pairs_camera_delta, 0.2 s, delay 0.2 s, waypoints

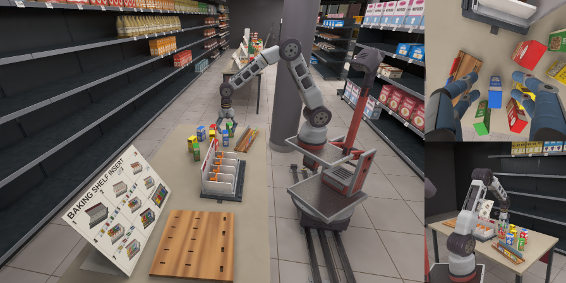R 88 -71 1350, 4 87 49, -100 8 -6, 59, tips 19 -37 147, 18 38 147, -18 37 146, -18 -37 147. Base. Camera 747, -4 -87 -49

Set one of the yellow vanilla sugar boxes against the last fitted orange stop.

position x=-39 y=-12 z=+28 rotation rx=-0.2 ry=-2.1 rz=-0.6 grip=+1 thumb thumb_x=+0 thumb_y=+0 thumb_z=+0 index index_x=+0 index_y=+0 index_z=+0 middle middle_x=+0 middle_y=+0 middle_z=+0 ring ring_x=+0 ring_y=+0 ring_z=+0 | base forward=+0 left=+0 turn_left=+0.0
